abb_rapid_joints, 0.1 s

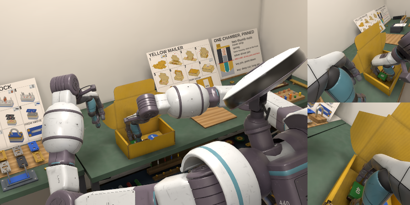R joints 114 19 -86 96 47 -85 80, 794 110 920, 0 0 -100, 100 -3 0, 49, tips 21 22 153, 30 91 155, 6 91 155. L joints 89 43 -23 95 78 -95 6, 777 272 1088, -14 -22 -97, -84 54 0, 36, tips 21 -30 153, 30 -86 155, 6 -86 155. Torso joints 380. Base. Camera -561 690 1849, 80 -40 -45, -47 -88 -5
T_ROB_R: MoveAbsJ [114.4,18.5,-86.3,96.0,47.3,-85.3,79.7], vmax, fine, tool0;
T_ROB_R: g_MoveTo 48.7;
T_ROB_R: Set_thumb [21.4,22.2,153.1];
T_ROB_R: Set_index [30.2,91.4,154.7];
T_ROB_R: Set_middle [5.6,91.1,154.7];
T_ROB_L: MoveAbsJ [88.7,43.0,-23.1,94.8,78.4,-94.5,6.0], vmax, fine, tool0;
T_ROB_L: g_MoveTo 35.9;
T_ROB_L: Set_thumb [21.0,-29.6,153.1];
T_ROB_L: Set_index [29.5,-85.8,155.0];
T_ROB_L: Set_middle [5.5,-86.1,154.7];
Set_torso [380.1];
Set_base [0.0,0.0,0.0];

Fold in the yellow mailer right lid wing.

T_ROB_R: MoveAbsJ [114.7,18.6,-86.0,96.2,47.7,-85.6,79.5], vmax, fine, tool0;
T_ROB_R: g_MoveTo 49.1;
T_ROB_R: Set_thumb [20.9,23.3,153.1];
T_ROB_R: Set_index [30.2,91.9,154.7];
T_ROB_R: Set_middle [5.6,92.7,154.7];
T_ROB_L: g_MoveTo 36.0;
T_ROB_L: Set_thumb [21.1,-29.5,153.1];
T_ROB_L: Set_index [29.5,-85.8,154.9];
T_ROB_L: Set_middle [5.5,-86.2,154.6];
Set_base [-0.2,0.1,0.0];
